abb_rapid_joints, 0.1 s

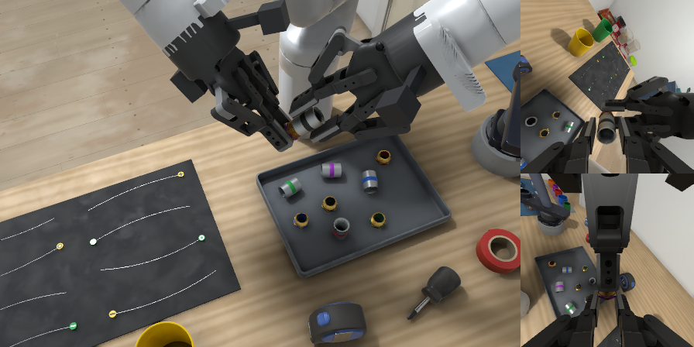R joints 67 -38 96 137 -10 55 140, 254 -306 221, 11 74 -66, 92 17 34, 21. L joints 105 26 34 112 -37 0 -45, 238 -260 245, 37 -65 -66, -11 -74 67, 32. Camera 568 -180 664, -48 -22 -85, -40 92 -2
T_ROB_R: MoveAbsJ [67.3,-38.3,96.1,137.0,-9.5,55.0,140.1], vmax, fine, tool0;
T_ROB_R: g_MoveTo 21.0;
T_ROB_L: MoveAbsJ [105.2,25.8,34.0,111.5,-37.4,-0.3,-45.0], vmax, fine, tool0;
T_ROB_L: g_MoveTo 31.9;

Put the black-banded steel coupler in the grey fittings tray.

T_ROB_R: g_MoveTo 0.2;
T_ROB_L: MoveAbsJ [106.8,26.2,35.9,111.3,-26.2,0.3,-33.7], vmax, fine, tool0;
